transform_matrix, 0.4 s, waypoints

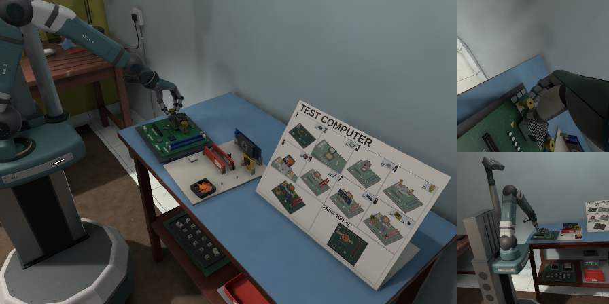R 137 538 68, 24 4 -97, -16 99 1, 26, tips 15 26 124, 21 68 125, 4 67 125. Base. Camera 1206 -12 735, -64 49 -59, 61 79 0
matrix: -0.959 -0.160 0.235 0.137 -0.153 0.987 0.045 0.538 -0.239 0.007 -0.971 0.068; gripper: 0.026; thumb: 0.015 0.026 0.124; index: 0.021 0.068 0.125; middle: 0.004 0.067 0.125
base: 0.000 0.000 0.000

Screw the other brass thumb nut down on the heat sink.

matrix: -0.872 -0.331 0.361 0.136 -0.307 0.944 0.124 0.537 -0.381 -0.003 -0.924 0.068; gripper: 0.014; thumb: 0.015 0.032 0.124; index: 0.021 0.062 0.125; middle: 0.004 0.060 0.125
